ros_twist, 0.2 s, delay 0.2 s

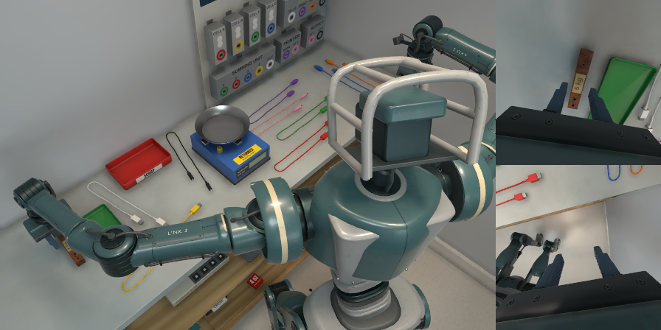R 463 -343 211, 0 0 -100, 49 -87 -1, 58. L 278 746 56, -1 1 -100, 49 -87 -1, 40. Base. Camera -384 358 1003, 64 -14 -76, -23 -97 -2

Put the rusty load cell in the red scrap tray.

right_twist: {linear: {x: 0.000, y: 0.000, z: 0.000}, angular: {x: 0.00, y: 0.00, z: 0.00}}
right_gripper: {position: 0.058}
left_twist: {linear: {x: -0.001, y: 0.001, z: -0.110}, angular: {x: 0.00, y: 0.00, z: 0.00}}
left_gripper: {position: 0.040}
cmd_vel: {linear: {x: 0.000, y: 0.000}, angular: {z: 0.00}}
